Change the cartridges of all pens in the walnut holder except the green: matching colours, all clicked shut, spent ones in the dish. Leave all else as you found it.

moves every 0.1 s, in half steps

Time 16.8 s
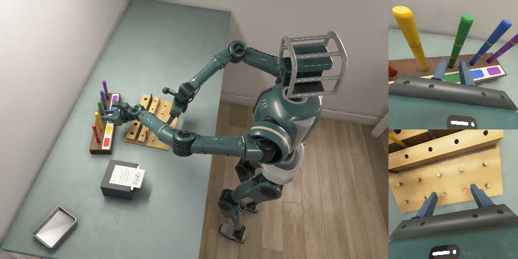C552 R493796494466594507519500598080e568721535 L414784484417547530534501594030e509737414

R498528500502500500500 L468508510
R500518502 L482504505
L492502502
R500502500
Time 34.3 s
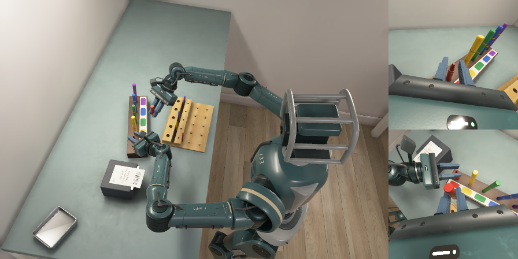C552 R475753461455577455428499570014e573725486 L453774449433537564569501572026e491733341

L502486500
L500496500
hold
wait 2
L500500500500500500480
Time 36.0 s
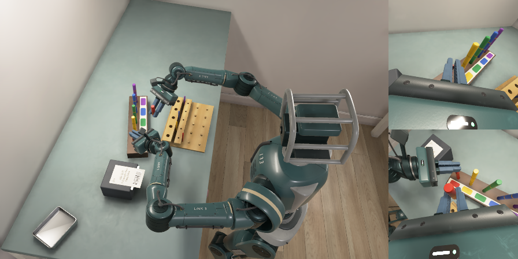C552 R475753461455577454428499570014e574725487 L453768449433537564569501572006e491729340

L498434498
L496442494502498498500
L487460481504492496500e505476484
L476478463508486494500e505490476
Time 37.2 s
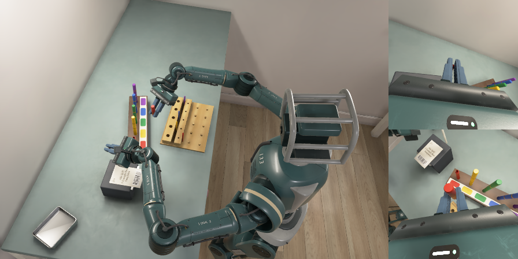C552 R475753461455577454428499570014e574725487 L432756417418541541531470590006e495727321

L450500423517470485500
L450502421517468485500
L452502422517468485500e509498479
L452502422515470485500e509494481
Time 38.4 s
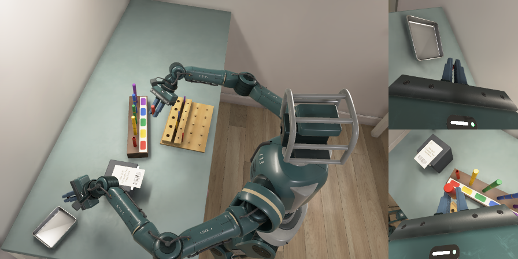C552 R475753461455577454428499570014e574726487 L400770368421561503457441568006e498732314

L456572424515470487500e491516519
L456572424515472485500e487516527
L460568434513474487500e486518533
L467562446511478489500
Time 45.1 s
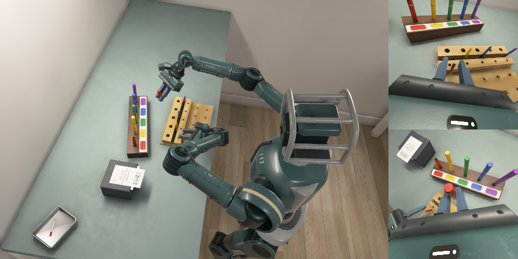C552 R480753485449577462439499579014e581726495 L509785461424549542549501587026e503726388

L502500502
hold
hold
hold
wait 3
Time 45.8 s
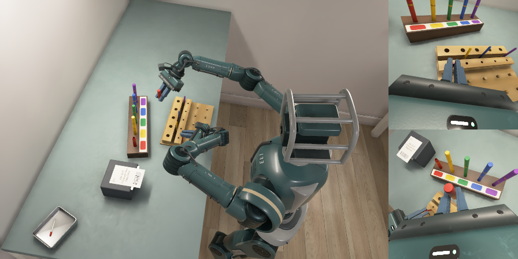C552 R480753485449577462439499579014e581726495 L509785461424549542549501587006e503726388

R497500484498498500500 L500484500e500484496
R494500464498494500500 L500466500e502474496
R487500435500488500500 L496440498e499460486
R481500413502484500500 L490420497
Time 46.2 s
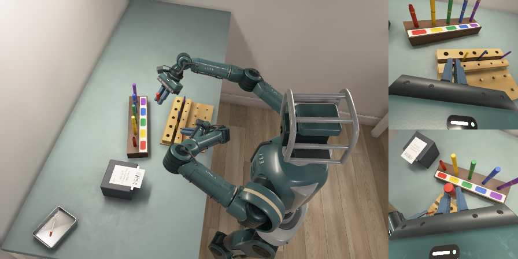C552 R479753478450577459436499577014e579726493 L509778461424549542549501587006e503721387

R481500409500484500500 L472408493500504500500
R486500425500486500500 L449410487500506500500
R492500454500490500500 L423432480500510500500
R495500478 L405456477500512500500
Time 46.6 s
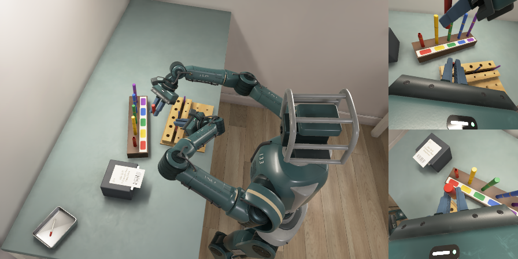C552 R476753462455577455428499570014e574726487 L498761459426549545552501585006e499712373

R498500494 L395480476500514500500
L393494476500516500500
L392502474500516500500
L394500472500514500500
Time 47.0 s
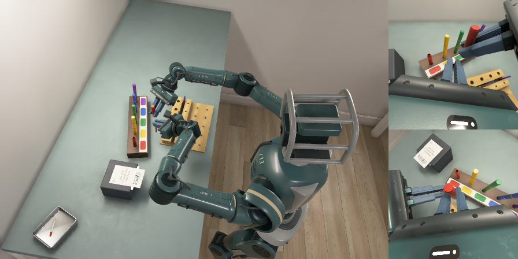C552 R475753461455577454428499569014e574726487 L476758454431549553562501579006e494714353

L396502473500514500500
L403500477500514500500
L427500482500510500500
L453500488500506500500e501500484
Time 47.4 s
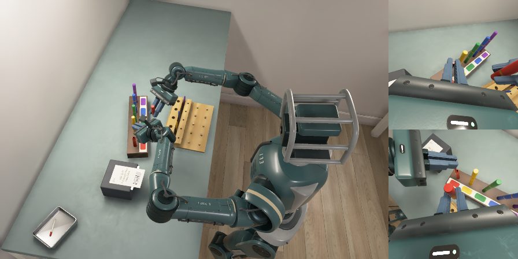C552 R475753461455577454428499569014e574726487 L456758449437550559569501573006e493717342

L480500495e502494494
L494498498
hold
hold
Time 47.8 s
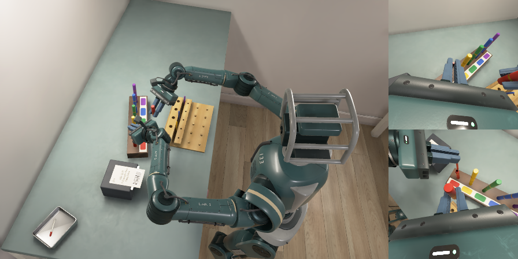C552 R475753461455577454428499569014e574726487 L453758448437550560569501572006e493716341

hold
L506502500
L508506500
L506514498
L502520498
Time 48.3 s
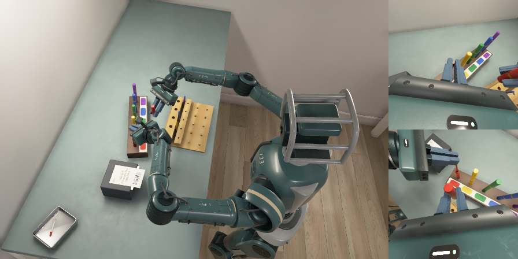C552 R476753461455577454428499569014e574726487 L454760448437550560569501572006e493717341

L500520500
L500512500
L500506500
hold
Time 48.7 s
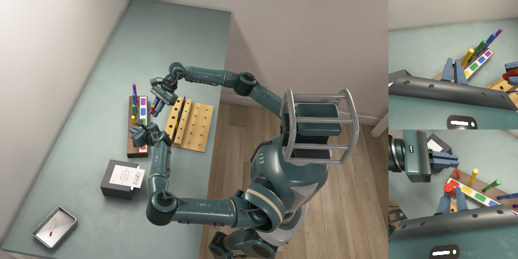C552 R475753461455577454428499569014e574726487 L454763448437550560569501572006e493718341

hold
hold
L500510500
L500520500
L500538500
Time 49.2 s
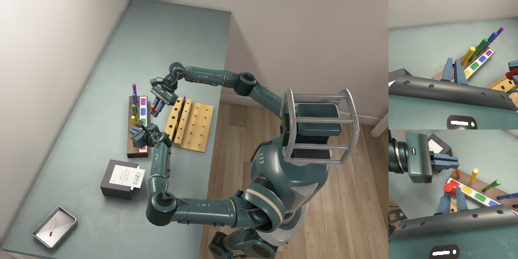C552 R476753461455577454428499569014e574726487 L454765448437550560569501572006e492719341

L500546502
L500544500
L500528500
L500514500
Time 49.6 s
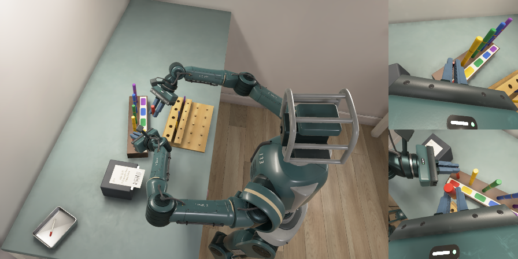C552 R475753461455577454428499569014e574726487 L454773448437550560569501572006e491724342

hold
hold
hold
L500498500500500500524
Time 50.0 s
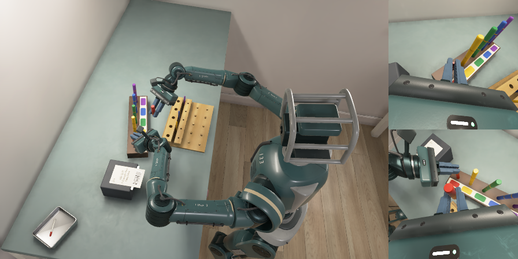C552 R475753461455577454428499569014e574726487 L454774448437550560569501572007e491724343

hold
hold
hold
hold
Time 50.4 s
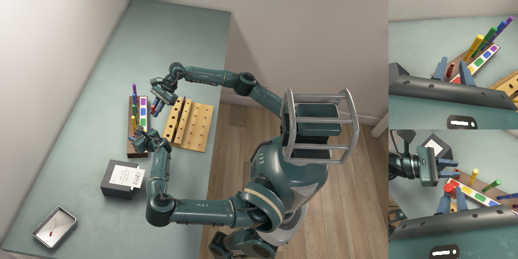C552 R475753461455577454428499569014e574726487 L454773448437550560569501572030e491724343

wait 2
R498500498498502500500
R493504490498506502500 L508502494
R489512481498514502500 L517504483502500502500
R483522473496522504500 L527512473504500504500
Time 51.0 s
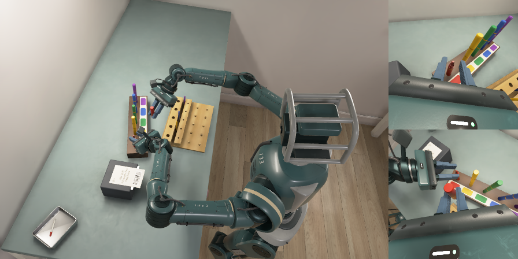C552 R474754459452576456431499573014e574726487 L456774446437549560569501572030e491725341

R476532463494528506500 L534524468508500508500
R472538461494530506500e502506502 L531530472511500511500
R474540463496530506500 L519530483511500511500
R478532469496524504500 L510524491509500510500
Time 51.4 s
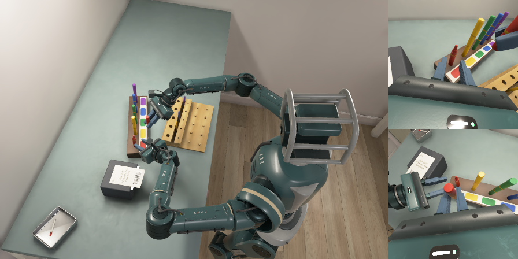C552 R469762452440572465448499586014e574728488 L462779441434541563569501572030e491732335

R487522477496516504500 L504514498
R493512488498510502500 L500506500502500502500
hold
hold
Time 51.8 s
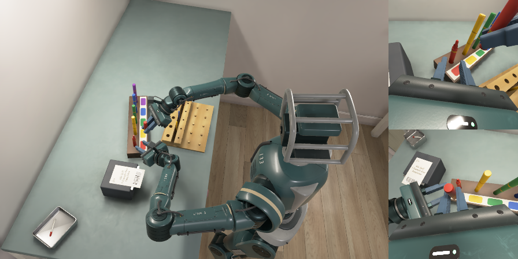C552 R467765449436571469456499590014e574728487 L462781441433537564569501572030e491735335

L500500500
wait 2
R494502498
R486504497
R472508493
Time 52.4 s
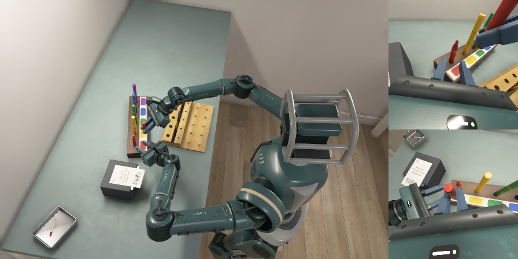C552 R465765448437571469456499590014e572728485 L462781441433537564569500572030e491735335

R462510494
R456510492
R454510492
R462510492
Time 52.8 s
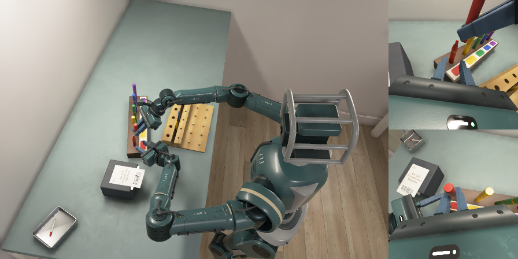C552 R456768447437571469455500589014e565731474 L462781441433537564569500572030e491735335

R472508495
R486510499
R496518498
R498524500
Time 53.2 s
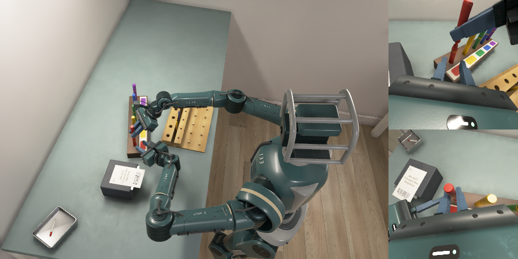C552 R453771446437571469456500590014e563733468 L462781441433537564569501572030e491735335

R500526500
R500520500
R500514500
hold
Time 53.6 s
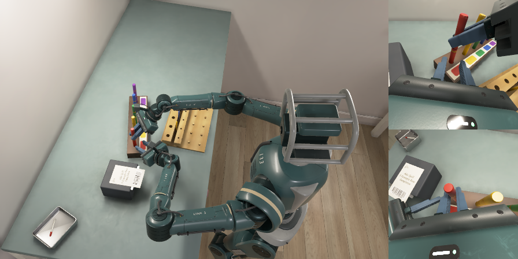C552 R453775446437571469456499590014e562736468 L462781441433537564569500572030e491735335

R500502500
hold
hold
R500506500
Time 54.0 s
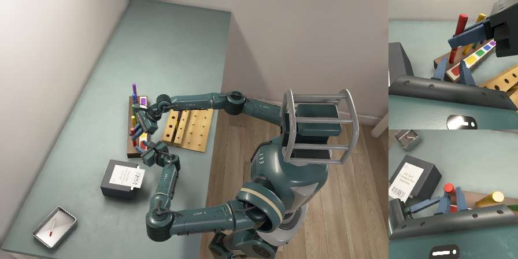C552 R453775446437571469456499590014e562736468 L462781441433537564569500572030e491735335

R500514500
R500520500
R500526502
R500526502
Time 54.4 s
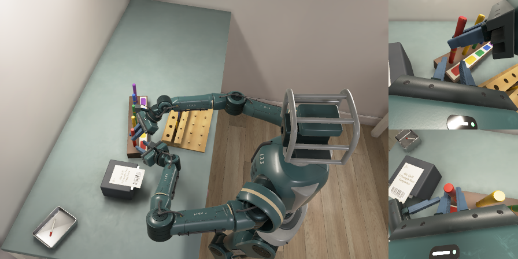C552 R453775446435570469456499590014e563737468 L463781440433537564569501572030e491735335

hold
R498516500
R498506500
R498496500
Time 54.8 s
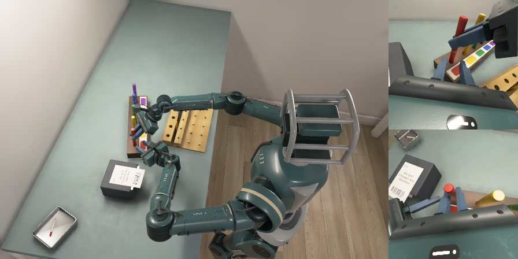C552 R453775446437571469456500590014e563736468 L462781441433537564569500572030e491735335

R498488500
hold
R500494498
hold
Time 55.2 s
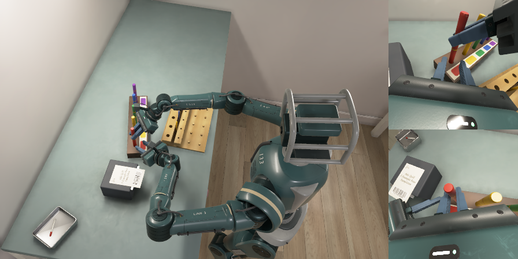C552 R453774446437571469456499590014e562735468 L462781441433537564569500572030e491735335

R500500500
hold
hold
R500506500
R500512500
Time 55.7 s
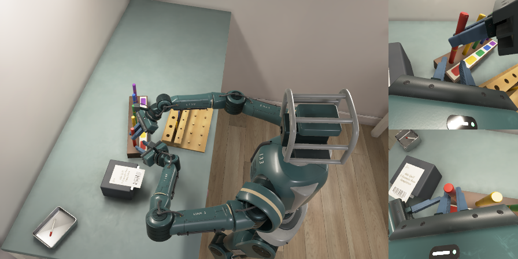C552 R453774446437571469456499590014e563735468 L462781441433537564569500572030e491735335

R500512500
hold
hold
R500502500500500500516
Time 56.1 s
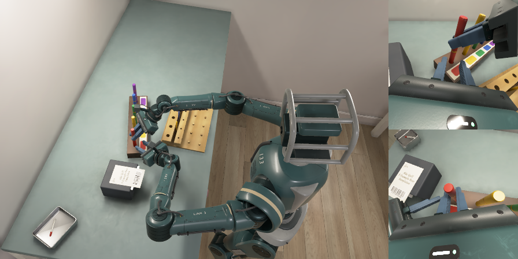C552 R453775446437571469456499590016e563736468 L462781441433537564569500572030e491735335

hold
hold
hold
R500498500 L500494500
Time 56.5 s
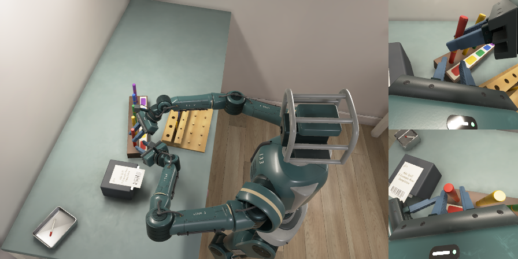C552 R453776446437571469456499590030e563736468 L462781441433538564569500572030e491735335

L500486500
R500488500 L500470500
R500470500 L500448500
R500450500 L500430500e503460490
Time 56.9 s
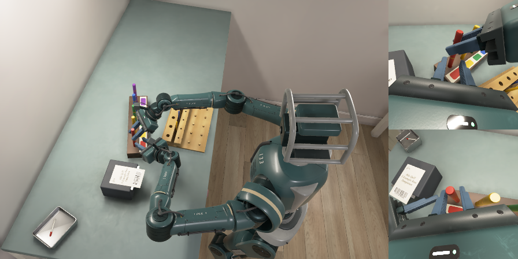C552 R453773446437571469456499590030e563735468 L462775441433537564569500572030e492731333

R500432500 L500420500e505454490
R500420500 L500422500e508454492
R500424498 L500434500
R500434498 L500448500
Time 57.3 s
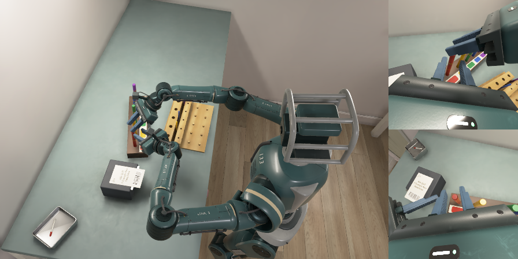C552 R453755446437571469456499590030e562727466 L462758441433538564569501572030e493722332

R500456500 L500472500
R500476500 L498488500
hold
hold
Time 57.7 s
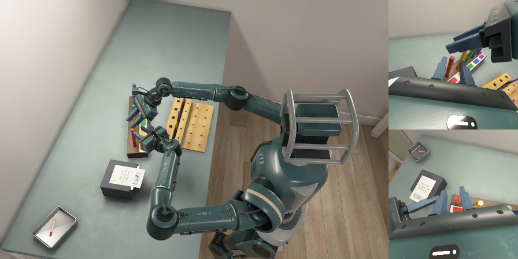C552 R453751446437571469456499590030e562724464 L462755441433538564569501572030e494720331

hold
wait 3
R498500502
hold
R500500500
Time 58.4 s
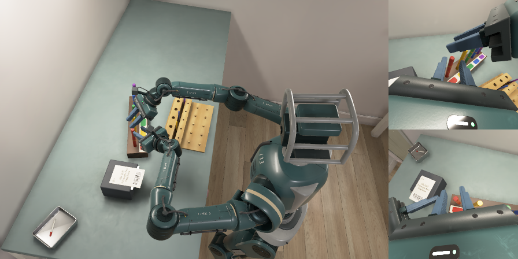C552 R453751446437571469456500590030e562724463 L462755441433538564569501572030e494720331

hold
hold
B501497502
B502493506
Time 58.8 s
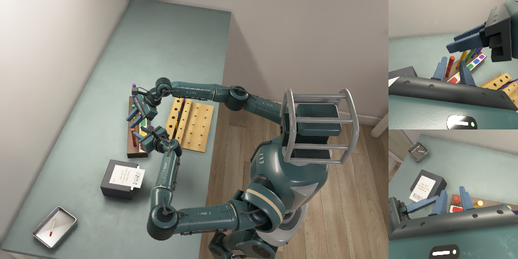C552 R453751446437571469455499589030e562724464 L462755440433537564569501572030e494720331

B503489510
B504484514
B506480517
B507476521
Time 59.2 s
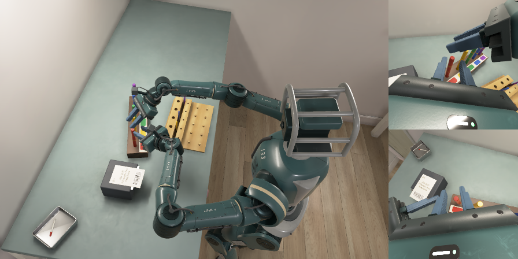C552 R453751446438571466451499587030e561724468 L462755441430537561566501575030e498721333

B508472524
B509469527
B510466529
B510465531
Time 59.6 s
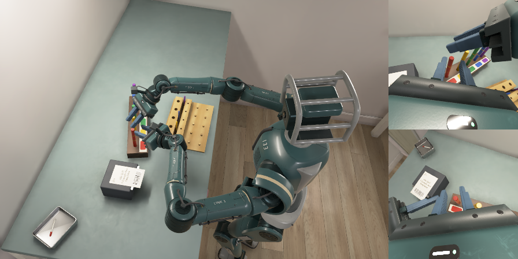C552 R453751447441571461444499583030e559724476 L463755442425537555560501580030e507720337

B511463533
B512462533
B512462533
B511462533
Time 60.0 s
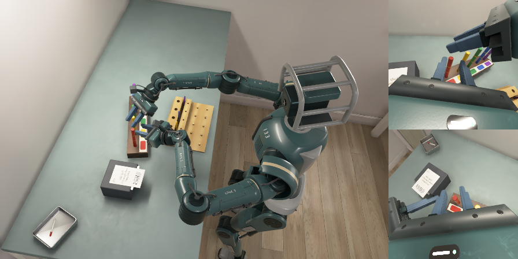C552 R453751447445571455437500577030e556724487 L463755443420538547551501586030e517721343

B511463533
B510464532
B510467529
B509470527
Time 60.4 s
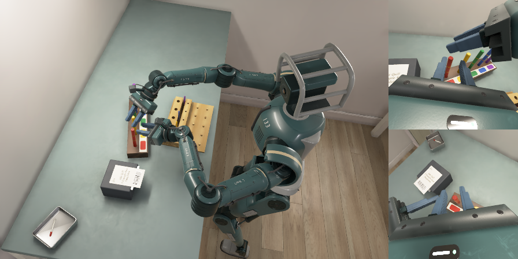C552 R453751447449571451430499571030e551724496 L464755444416537540543501590030e527721349

B508472524
B507475522
B506479518
B505484514
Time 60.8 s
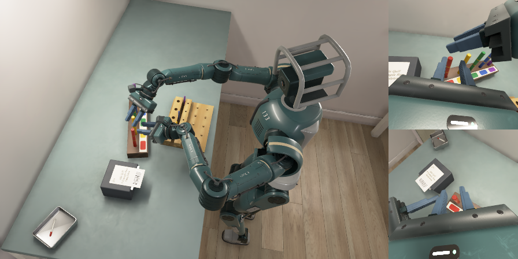C552 R453751447453571448426500567030e548724502 L464755445414538535538501593030e533720354

B503488510
B502493507
hold
hold
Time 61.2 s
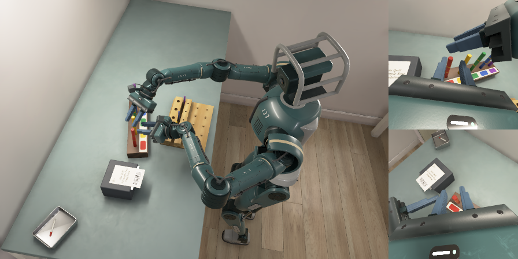C552 R453751447453571447424499566030e547724504 L464755445413538533536501593030e535720356

hold
hold
R500500502 L500500502
R499502510502504498500 L499500510500504502500
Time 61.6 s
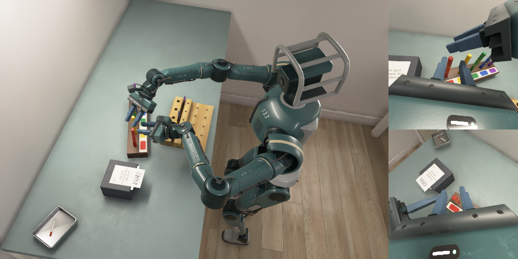C552 R453751447453571447425500566030e547724504 L464755445414537533536501593030e535720356

R499504520504508496500 L497500520502510504500
R498510540508516492500 L494502538504518506500
R497516556511522487500 L491506553504524508500
R497518562513522487500 L491524555503524510500
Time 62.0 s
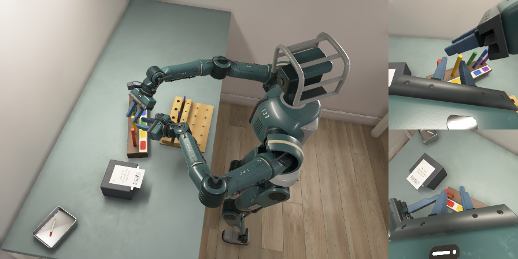C552 R452753456453577458433500575030e547722508 L462756454417532546549500587030e533723358

R499516558513520487500 L494544544502520508500
R500512538510514491500 L497566528502514504500
R499508520504508496500 L499576512
R500504508502504498500 L500580502
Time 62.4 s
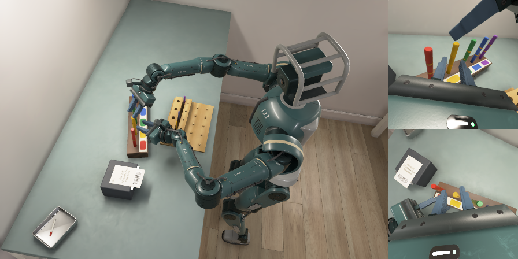C552 R452756463453582466440499580030e547721509 L462770459421530553556501583030e530732361

L500574500
L502556500
L500536498
L500516500
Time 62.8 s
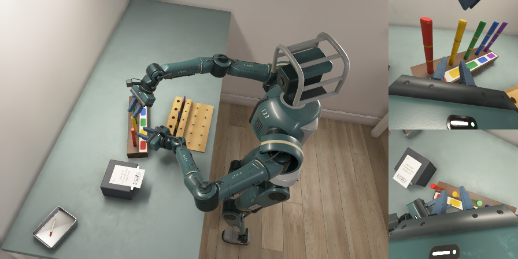C552 R452756463453582467441499581030e547721509 L462781459421530553556501583030e530740362

hold
hold
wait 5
R500500498
hold
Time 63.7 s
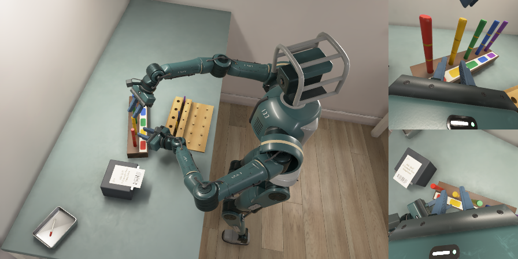C552 R452756463453582467441499580030e547721509 L462781459421530553556501583030e529741362

hold
hold
R498510500 L494502502
R498522500 L486506509
R498544500 L475512517500502500500
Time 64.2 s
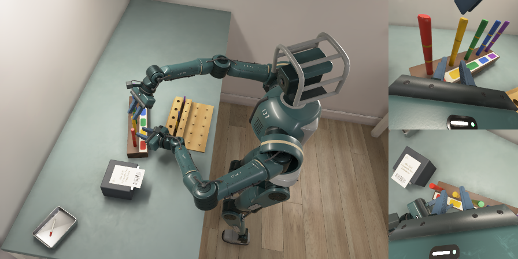C552 R452759463453582467441499580030e547722509 L460782460421530553556501583030e529741363

R498560502 L465516524
R498570502 L461516524
R500566500 L465516522
R500550500 L475510515
